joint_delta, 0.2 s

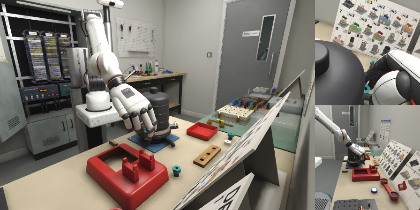R joints 15 13 112 38 33 -52, 657 -34 89, 0 27 -96, 100 -4 -1, 19, tips 21 48 177, 35 88 179, 9 90 178, -14 57 94, -30 56 85. Torso joints 465. Base. Camera 1123 -361 361, -74 61 -29, 63 77 1

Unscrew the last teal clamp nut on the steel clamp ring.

R502504493495511483484t501507497i498492498m500494498r500500497l500500497
